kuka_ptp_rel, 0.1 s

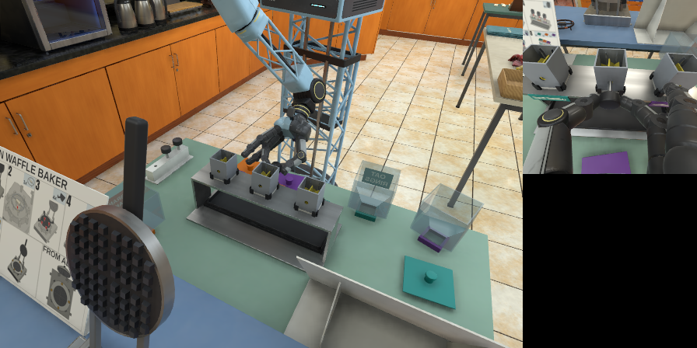R joints -7 87 29 126 9 -91 61, 534 311 181, 81 24 -54, 28 -96 0, 30, tips 0 -28 175, 30 98 175, 0 25 177, -30 103 173. Torso joints 782. Camera 1123 800 732, -58 -54 -61, -69 72 2

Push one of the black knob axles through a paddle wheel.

PTP_REL {A1 0.01, A2 -0.10, A3 0.08, A4 -0.26, A5 0.07, A6 0.34, A7 -0.10}
GRIP(15.3)
